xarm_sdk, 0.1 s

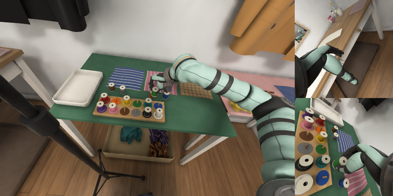R 577 -228 102, 0 0 -100, 93 38 0, 23, tips 13 21 104, 17 56 106, 4 56 105. L 432 528 167, 0 0 -100, -71 -70 0, 81, tips 13 10 103, 18 -89 104, 3 -89 105. Base. Head -20 32. Camera 241 -30 486, 59 -29 -75, -32 -94 11
right.set_servo_cartesian([576.7, -227.6, 102.0, -179.8, 0.2, 112.3])
right.set_gripper_position(240)
right.move_thumb(12.6, 20.6, 104.4)
right.move_index(17.3, 55.9, 105.5)
right.move_middle(3.6, 56.1, 105.2)
left.set_servo_cartesian([431.9, 528.5, 166.8, 179.9, -0.2, -45.2])
left.set_gripper_position(850)
left.move_thumb(12.7, 10.3, 103.3)
left.move_index(17.8, -89.0, 104.3)
left.move_middle(3.4, -89.5, 105.3)
base.move(0.0, 0.0, 0.0)
head.move(-19.9, 32.0)

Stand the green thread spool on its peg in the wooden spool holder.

right.set_servo_cartesian([579.3, -191.7, 102.5, -179.9, 0.0, 112.4])
right.set_gripper_position(83)
right.move_thumb(13.5, 31.2, 102.6)
right.move_index(16.9, 47.7, 103.5)
right.move_middle(3.1, 53.1, 104.2)
left.set_servo_cartesian([431.8, 528.4, 166.9, 179.9, -0.3, -45.2])
base.move(0.0, 0.1, 0.0)
head.move(-19.8, 32.1)
